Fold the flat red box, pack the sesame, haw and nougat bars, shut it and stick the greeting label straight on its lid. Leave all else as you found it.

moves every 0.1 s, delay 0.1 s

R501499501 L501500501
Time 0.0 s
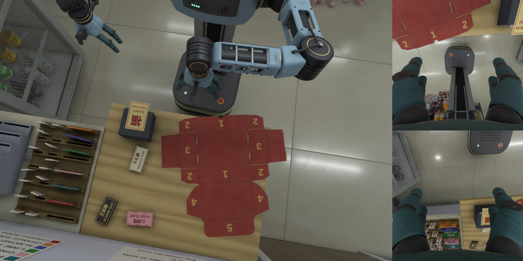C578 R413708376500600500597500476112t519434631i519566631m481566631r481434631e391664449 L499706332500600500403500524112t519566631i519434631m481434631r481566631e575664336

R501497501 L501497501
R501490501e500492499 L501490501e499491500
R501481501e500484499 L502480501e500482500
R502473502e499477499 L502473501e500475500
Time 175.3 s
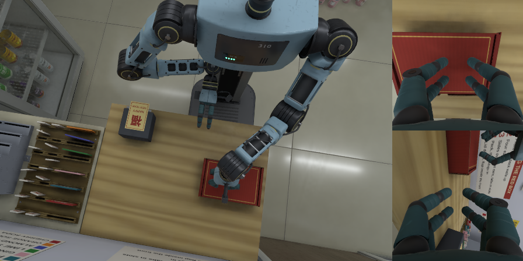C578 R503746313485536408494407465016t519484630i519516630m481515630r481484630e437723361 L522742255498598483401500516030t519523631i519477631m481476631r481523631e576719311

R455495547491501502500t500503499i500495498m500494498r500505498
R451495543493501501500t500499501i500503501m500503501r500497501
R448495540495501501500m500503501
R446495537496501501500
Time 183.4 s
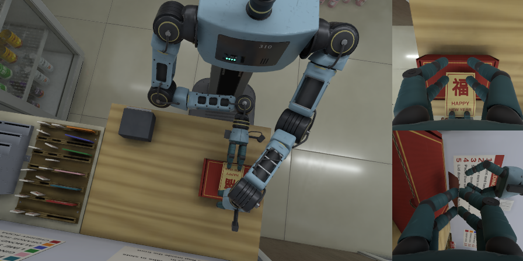C578 R533735268483517403497402483000t519496631i519506631m481505631r481494630e467730337 L528730238498599486401500516030t519523631i519477631m481476631r481523631e575705299

hold
hold
hold
hold
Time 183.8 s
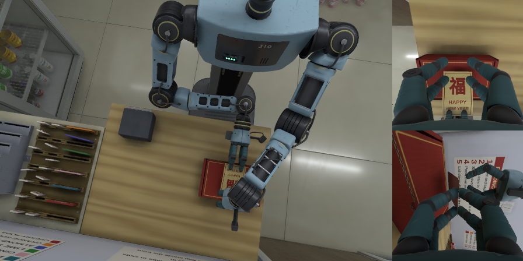C578 R532735268484518403497402482000t519496631i519506631m481505631r481494630e467730337 L527730238498599486401500516030t519523631i519477631m481476631r481523631e575705299

R500500501
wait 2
R500506500503500499500 L502505507503500500500
R500511500506500499500 L503512513505500499500
R501515499509500498500 L504517518507500499500
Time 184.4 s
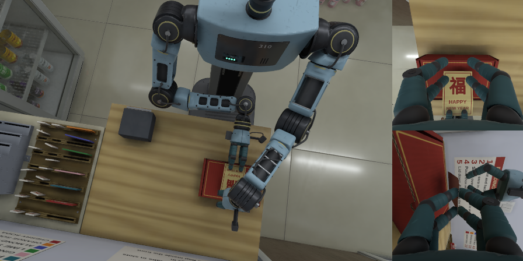C578 R532736268484518403497402482000t519496631i519506631m481505631r481494630e467730337 L527731238498599487401500516030t519523631i519477631m481476631r481523631e575705299

R501515499510500498500 L503517519507500499500
R501515499511500498500 L504517519507500499500
R500514499510500498500 L503517518507500499500
R500510500507499499500 L503518513
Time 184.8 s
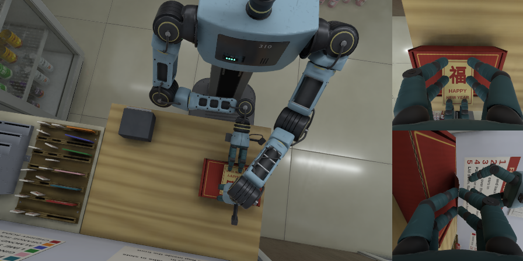C578 R532742267484531406495405469000t519496631i519506631m481505631r481494630e468730338 L529738245499600496401500516030t519523631i519477631m481476631r481523631e576710302

L501518507
L501519503
L500518501
L500519501
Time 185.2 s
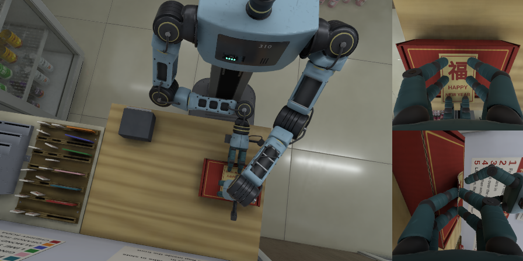C578 R532744267485535408494407465000t519496631i519506631m481505631r481494630e467730339 L529744247500600499401500516030t519523631i519477631m481476631r481523631e576712304

L500517501
L501512501500500500500
L501511502m500501501
hold
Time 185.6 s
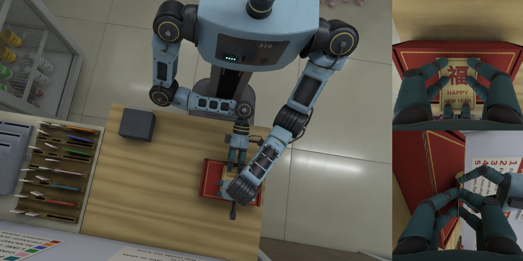C578 R532745267485536408494407465000t519496631i519506631m481505631r481494630e467730339 L529747247500600499401500516030t519523631i519477631m481476630r481523630e576712304

Lr500500501
hold
L501511501
R500500500500500500500 Li500500501m500501502
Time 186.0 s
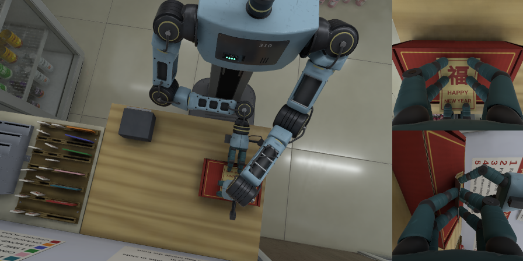C578 R532745267485536408494407465000t519496631i519506631m481505631r481494630e468730339 L529747247500600499401500516030t519523631i519477631m481476630r481523630e576712304

Lt499500500r500500502
hold
Lm500501502
hold
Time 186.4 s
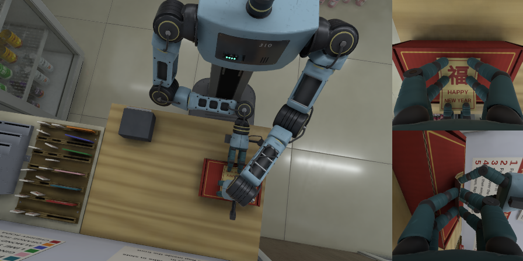C578 R532745267485536408494407464000t519496631i519506631m481505631r481495630e468730339 L529747247500600499401500516030t518523631i519477631m481477631r481523631e576712304

R500500500500500500500 Li500499500
Rr500523485
Rt500516490i500474483m500474482r500523484 Lt501500500
Ri500475483
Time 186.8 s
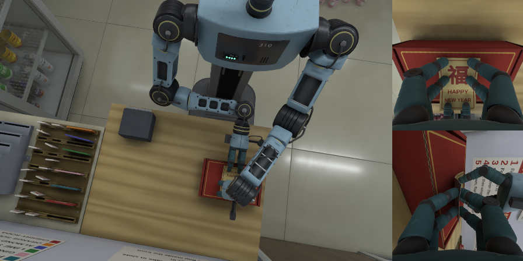C578 R532745267485537408495407464000t519496631i519506631m481505631r481495630e468730339 L529747247500600500401500516030t518523631i519477631m481477631r481523631e576712304

R500500500t500510494i500484490m500483489r500514490
Rt500500499i500498498m500498498r500501498
Rt500496500i500505500m500505500r500495500 Li500498500
Rt500493501i500507501m500507501r500493501 Lm500501501
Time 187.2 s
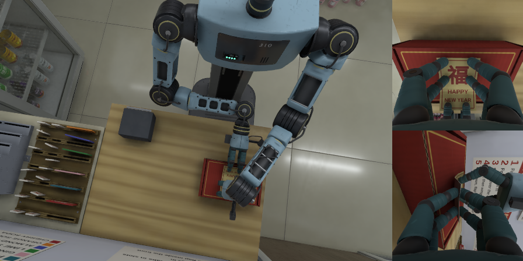C578 R532745267485537408495407464000t519495630i519507630m481506630r481494629e468730339 L529747247500600500401500516030t519523631i519477631m481477631r481523631e576712304

Rt500490501i500509501m500510501r500490501
Rt500490500m500509500r500488501
Rt500490500m500506500r500488501
Rm500502500r500488502 Li500499501
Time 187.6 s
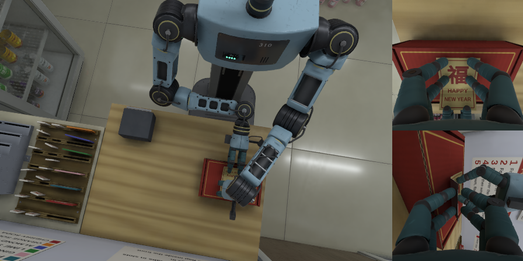C578 R532744267485537408494407464009t519489630i519515631m481514631r481489629e468730338 L529747248500600500401500516030t519523631i519477631m481477631r481523631e576712304

R501504502501500500500t499493501i500500499r500489502 Lr500501500
R501501503506500499500t500496501i500498499m500499499r500495501
R501498503511500498500t500501499i500492497m500493497r500503499 Lt499501500
R501495502515500498500t500507498i500487495m500487495r500510496 Lm500502500
